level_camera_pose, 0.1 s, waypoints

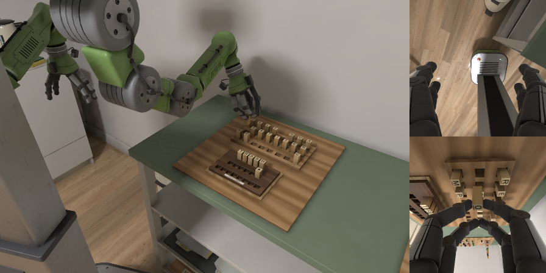R 157 552 903, 38 88 -30, 63 -1 78, 12, tips 18 -14 146, 18 14 146, -18 7 146, -18 -5 146. L -461 472 903, 0 100 0, 97 0 -24, 126, tips 18 74 147, 18 -74 147, -18 -74 147, -18 74 147. Base. Camera 665, -1 58 81, 100 2 0
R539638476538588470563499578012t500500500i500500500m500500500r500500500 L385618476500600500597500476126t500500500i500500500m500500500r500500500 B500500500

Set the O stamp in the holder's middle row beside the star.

R541636466538587470563500578000t500505498i500493497m500494497r500507497
